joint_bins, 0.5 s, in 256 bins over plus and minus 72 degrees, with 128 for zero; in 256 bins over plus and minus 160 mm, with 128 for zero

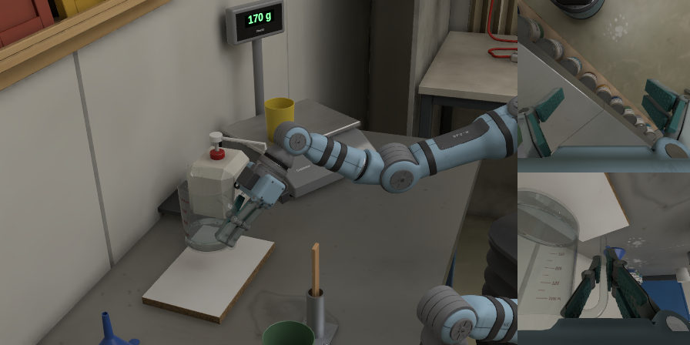R joints 67 16 53 21 -78 -21, 688 -309 153, 70 11 -71, -20 98 -4, 8. L joints 68 0 46 0 -114 0, 552 212 63, 0 0 -100, 0 100 0, 120. Torso joints 336. Camera 1041 809 918, -32 -82 -47, -92 38 -4

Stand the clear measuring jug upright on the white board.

120 127 120 134 141 117 0 128 128 128 128 128 128 255 128
